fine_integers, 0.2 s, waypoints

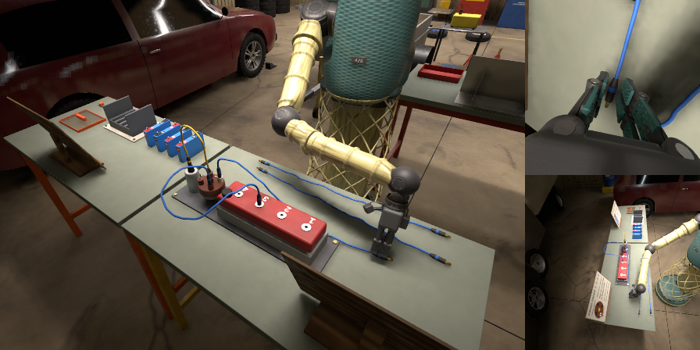R 806 225 35, 33 -5 -94, -94 9 -34, 25. Camera 1478 140 815, -71 -33 -63, -40 92 -4
80550,22453,3528,-19410,21498,-3854,2489

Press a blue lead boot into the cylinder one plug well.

80845,22381,2644,-19469,21434,-4017,2489
